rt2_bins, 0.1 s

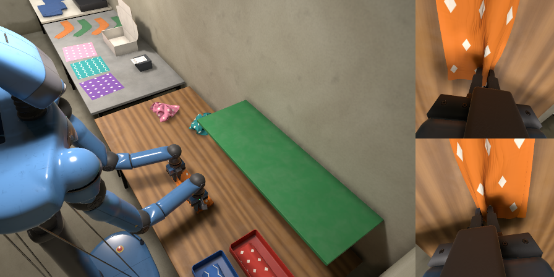R 512 -128 17, 0 0 -100, 100 4 0, 14. L 504 91 16, 0 0 -100, -100 -4 0, 15. Base. Camera 118 -825 1348, 38 59 -72, 85 -52 2

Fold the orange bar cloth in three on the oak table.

0 128 128 128 128 128 128 224 128 128 128 128 128 128 221 128 128 128
